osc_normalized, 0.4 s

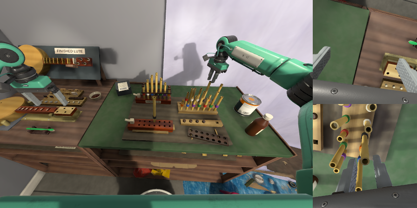R 736 -359 1160, 0 1 -100, 96 29 1, 27. L 481 467 1201, 0 0 -100, 0 100 0, 110. Base. Camera 138 0 1524, 72 0 -70, -1 -100 0

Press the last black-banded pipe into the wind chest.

[0.005, -0.004, -0.105, 0.000, 0.000, 0.000, 0.51, 0.000, 0.000, 0.000, 0.000, 0.000, 0.000, -1.00, 0.000, 0.000, 0.000]
